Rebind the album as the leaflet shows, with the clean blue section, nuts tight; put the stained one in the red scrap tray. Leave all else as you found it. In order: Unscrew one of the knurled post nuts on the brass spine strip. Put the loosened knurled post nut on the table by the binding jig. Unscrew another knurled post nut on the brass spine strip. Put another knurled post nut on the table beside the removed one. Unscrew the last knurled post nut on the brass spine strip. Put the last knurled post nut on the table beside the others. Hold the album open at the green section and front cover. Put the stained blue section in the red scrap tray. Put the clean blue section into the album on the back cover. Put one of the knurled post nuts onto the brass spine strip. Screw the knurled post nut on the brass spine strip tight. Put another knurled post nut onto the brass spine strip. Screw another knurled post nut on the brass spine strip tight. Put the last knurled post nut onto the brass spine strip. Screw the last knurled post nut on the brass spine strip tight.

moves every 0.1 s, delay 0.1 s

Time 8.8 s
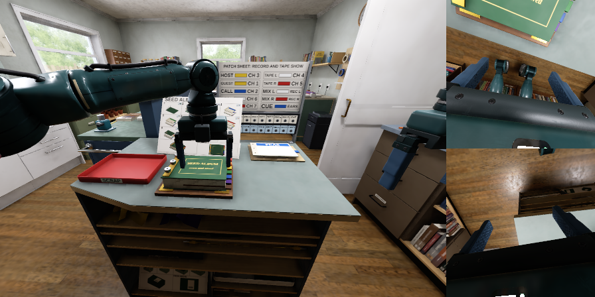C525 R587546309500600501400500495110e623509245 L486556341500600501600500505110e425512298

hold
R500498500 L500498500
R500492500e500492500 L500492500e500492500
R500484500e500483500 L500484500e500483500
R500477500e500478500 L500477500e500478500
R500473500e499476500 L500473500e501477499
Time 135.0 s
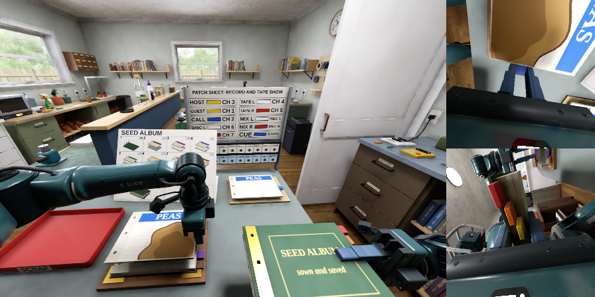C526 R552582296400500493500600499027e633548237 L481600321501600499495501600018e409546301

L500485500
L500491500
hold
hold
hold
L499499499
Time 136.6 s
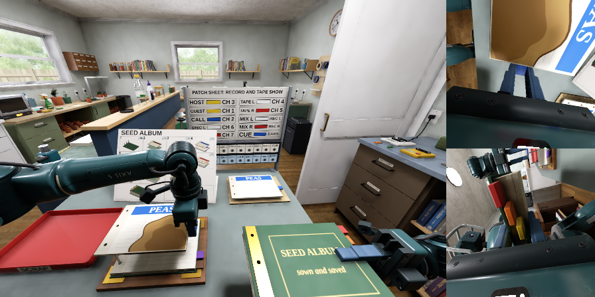C526 R552582296400500493500600499027e633548237 L475595321501600499495501600018e405545299

L447500506500499501500
L445500506
L446500505
L445499505501500502500e470496469
L446499505
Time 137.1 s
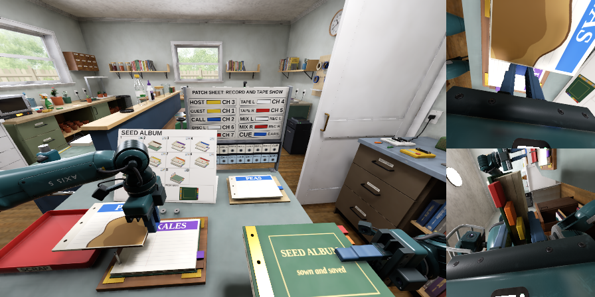C526 R552582296400500493500600499027e634548237 L444595324501600499494501600018e383545281

L446499506
L445500506500499501500
L446500505
L446500505
L447500505
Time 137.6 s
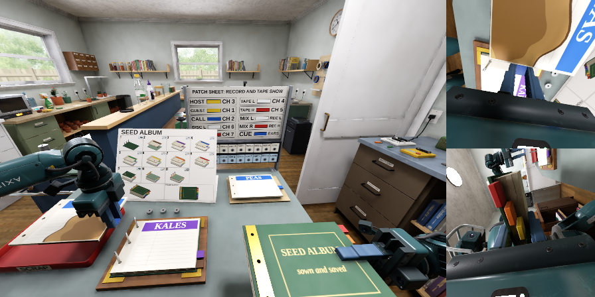C526 R552581296400500493500600500027e634548237 L419595326501600500494501600018e374545268

L454503505500499501500
L465509504
L479521502e497502493
L491535500
L498540500
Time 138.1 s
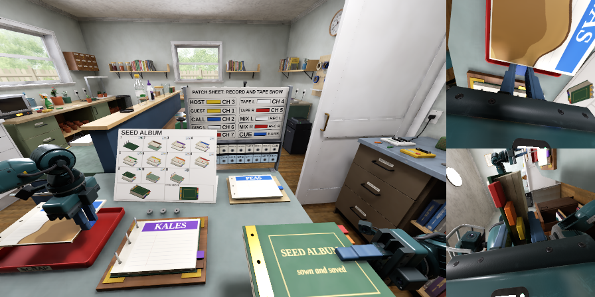C525 R552582296400500493500600499027e633548238 L400604328501600499493501600018e370548260

L500537500
L500527500
L500519499501500501516
L500511499
L500505499500500500500
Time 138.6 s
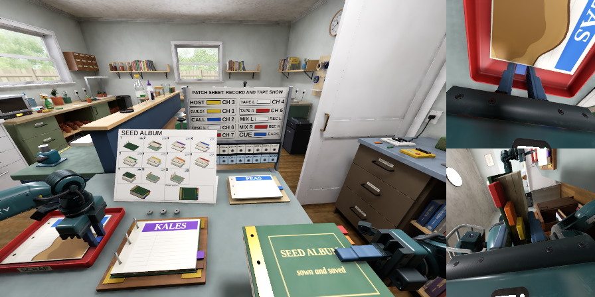C525 R552582296400500493500600499027e633548238 L400618328500600500493500600032e370552260

L500501500
hold
hold
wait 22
L500489499500496500500
L500475500500492500500
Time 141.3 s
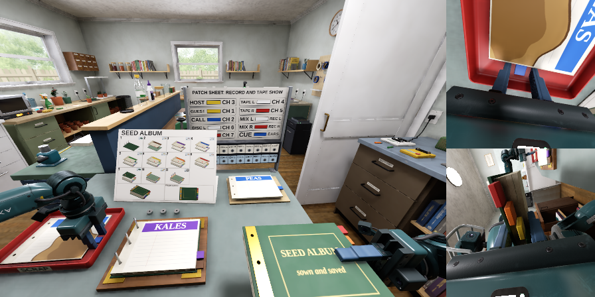C525 R552582296400500493500600499027e633548238 L400618328500600499493501600034e370552260

L500460500500490500500
L501453500500490500500
L506453499500490500500
L514459499500490499500
L528471499500490499500e506489512
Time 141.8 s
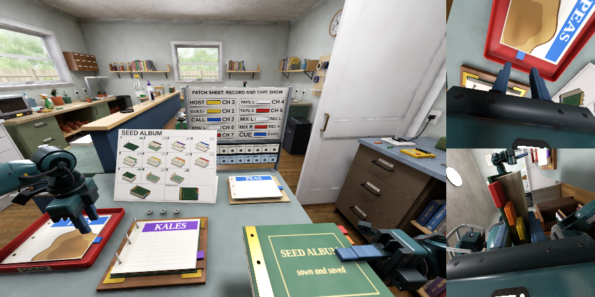C525 R552582296400500493500600499027e633548238 L401598328500600500476500597034e370547260

L540484498499490500500e509492519
L549493497499490500500e512495523
L552497496500490500500e514498525
L553498496500490499500e517497527
L554499496500490499500e519496528
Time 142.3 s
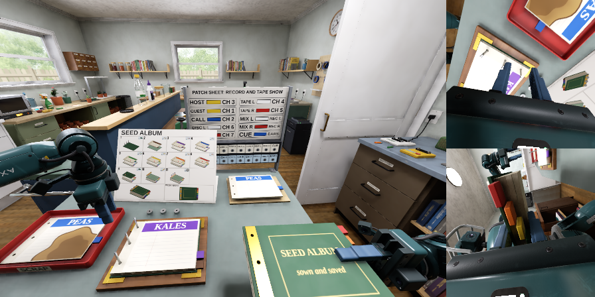C526 R552582296400500493500600499027e633548237 L421589327500600500459500591034e375544270

L552499497499489499500
L548499497499490499500
L539499497500490499500
L527499497500491500500
R500498499 L513499499500494500500
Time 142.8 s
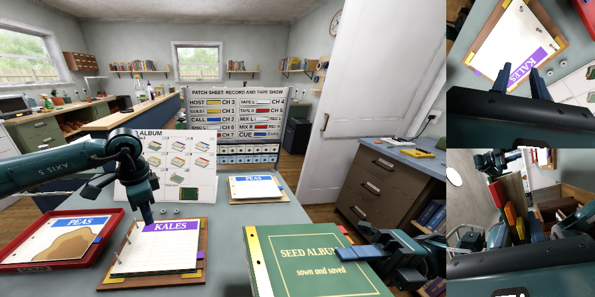C526 R552582296400500493500600499027e633548237 L448589325500600500441500581034e387542286

hold
hold
hold
hold
hold
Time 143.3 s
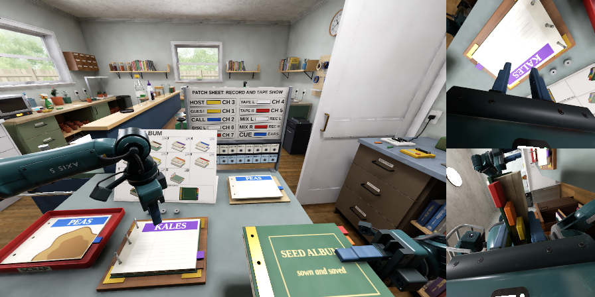C526 R552582296400500493500600499027e633548237 L450589325500600500438500579034e388542286

B500499497
B501495488
B503489474
B504484460
L502500500 B505479448
B506475439
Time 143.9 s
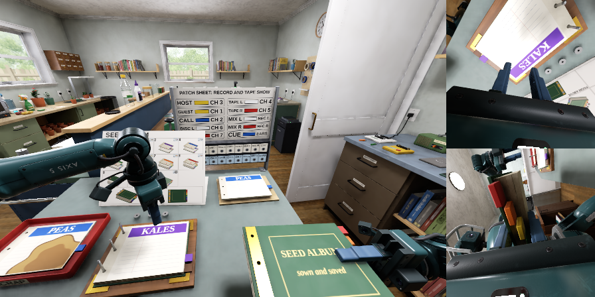C526 R552582296400500493500600499027e635548235 L450589325500600500438500579034e390542289

B507472432
B507469426
B507469424
B507469424
B507471428
